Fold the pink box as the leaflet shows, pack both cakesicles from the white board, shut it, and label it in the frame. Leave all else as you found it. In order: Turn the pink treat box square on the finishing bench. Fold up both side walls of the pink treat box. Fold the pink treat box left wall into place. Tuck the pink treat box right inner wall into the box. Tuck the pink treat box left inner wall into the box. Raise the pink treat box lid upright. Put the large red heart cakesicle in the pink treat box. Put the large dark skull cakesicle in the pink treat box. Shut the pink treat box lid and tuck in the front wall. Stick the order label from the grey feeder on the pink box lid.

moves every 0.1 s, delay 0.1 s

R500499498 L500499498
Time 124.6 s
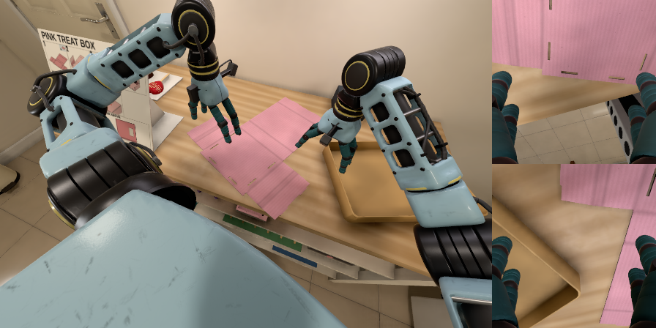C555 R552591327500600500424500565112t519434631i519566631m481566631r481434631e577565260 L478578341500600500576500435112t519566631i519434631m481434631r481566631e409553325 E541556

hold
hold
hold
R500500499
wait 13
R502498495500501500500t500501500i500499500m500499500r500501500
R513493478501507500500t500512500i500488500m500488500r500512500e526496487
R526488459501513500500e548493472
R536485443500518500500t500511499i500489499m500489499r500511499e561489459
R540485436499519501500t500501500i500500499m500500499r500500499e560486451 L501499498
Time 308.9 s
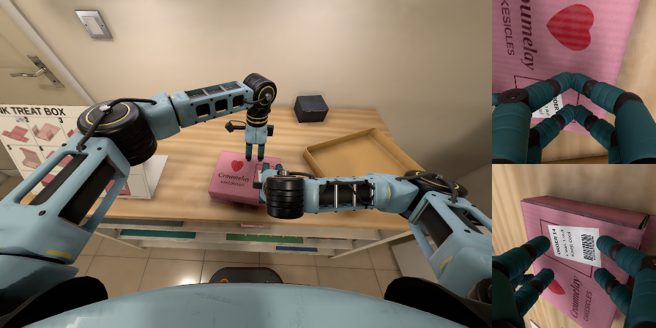C553 R516611318501585552474551418045t519469631i519531631m481530631r481469631e590581291 L500611341499598481507520598000t518502629i519493630m481496630r481505629e438552307 E500554

R500488500481542521500e498484511 L452511485493500501500t500487493i500523486m500524485r500478487
R502491502480544519500e502475513 L466512488t500493496i500514492m500515491r500488493
R503495504480545516500e506469513 L482507493t500499500i500504498m500505497r500497498
R505499507480546514500e506469511 Lt500501500i500501499m500502498r500500499
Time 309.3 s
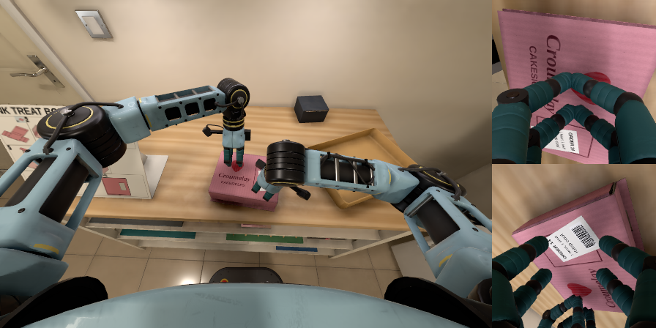C553 R517608318501595531427521435046t519469631i519531631m481531631r481469631e590574294 L487614337499597475507525597000t518503629i519492630m481495631r481507630e426553306 E500554

R507502509480547511500e504482506 Lt500501500r500500499
R508504510480548508500e501486505
R507505509481545505500e499494503
R505504506486532503500e499496502
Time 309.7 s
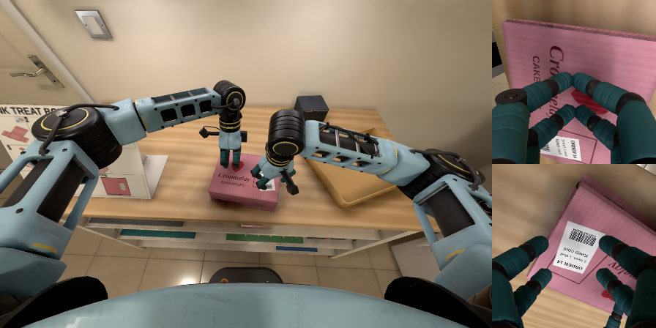C553 R519609321501600509403503476046t519469631i519531631m481531631r481469631e591568296 L487615337498597475507525596000t518505630i519491630m481495630r481508629e426553305 E500554

hold
Lt500499500
Lt500502501i500500501m500498501r500502501
hold
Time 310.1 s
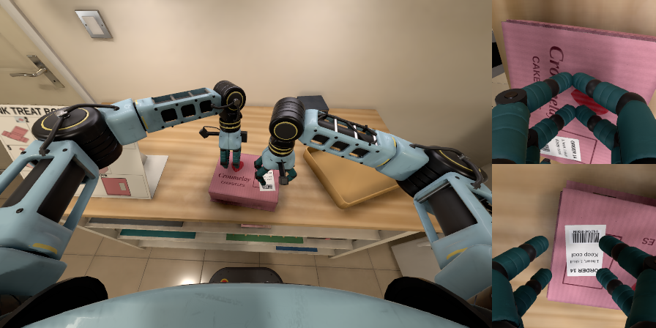C553 R520610322500600500400500497046t519469631i519531631m481531631r481469631e591568297 L487615336498597475507526596000t518506630i519491631m481494630r481509630e426553306 E500554

Lt500501501i500501501
Li500503500m500500501r500500501
Lt500499500
Lt500501500i500500499m500499500r500502501
R500499498 Lt500491495i500514493m500514493r500488494
Lt500481489i500527482m500527482r500474484
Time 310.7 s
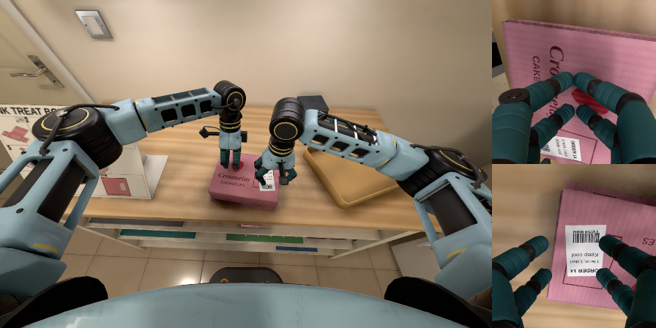C553 R520610322500600500400500496046t519469631i519531631m481531631r481469631e591568296 L487615336498597474507526596000t518506630i519493630m481495630r481509630e426553305 E500554

Lt500480488i500529480m500528480r500472482
Lt500487493i500520488m500518488r500482489
Lt500494497i500510495m500508495r500492496
Lt500501500i500500499m500498500r500501500
Rt500498500i500502500m500502500r500498500 Lt500501500r500501500
Rt500490502i500510502m500510502r500490502 Lt500501500i500501499r500501500
